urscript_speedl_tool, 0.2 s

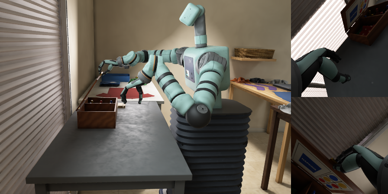R -256 192 1356, -58 81 -5, -81 -58 -6, 2, tips 13 30 105, 18 44 105, 4 44 106. L -52 268 1015, -1 100 7, 99 1 -11, 52, tips 13 -7 104, 18 -72 105, 4 -72 105. Base. Camera 478, 1 24 97, 100 -3 0

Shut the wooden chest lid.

speedl(in_tool([-0.001, -0.052, 0.000, -0.12, 0.00, -0.02]), a=5) # right
rq_move(255) # right
set_thumb([0.000, 0.000, 0.000]) # right
set_index([0.002, 0.008, 0.004]) # right
set_middle([0.000, 0.000, 0.000]) # right
speedl(in_tool([0.000, 0.000, 0.000, 0.00, 0.00, 0.00]), a=5) # left
rq_move(89) # left
set_thumb([0.000, 0.000, 0.000]) # left
set_index([0.000, 0.000, 0.000]) # left
set_middle([0.000, 0.000, 0.000]) # left
set_base([0.000, 0.000, 0.00])
